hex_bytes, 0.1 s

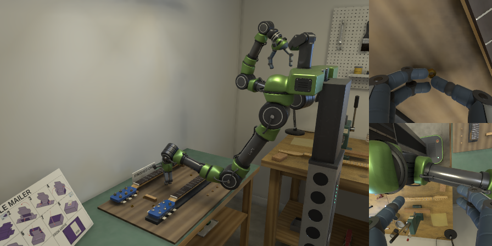R 556 125 1698, 12 98 -13, -81 17 55, 90, tips 0 -54 146, 12 53 147, -12 53 147. L -96 777 1508, -2 100 7, -28 -7 96, 1, tips 0 9 129, 12 -12 131, -12 -6 130. Base. Camera 1672, 0 27 96, 100 -1 0

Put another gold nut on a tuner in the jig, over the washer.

80080080080080080048F80080080080080080080080080084B6BC7A47F07EC7FFFFF800800800800800800800800800800800800
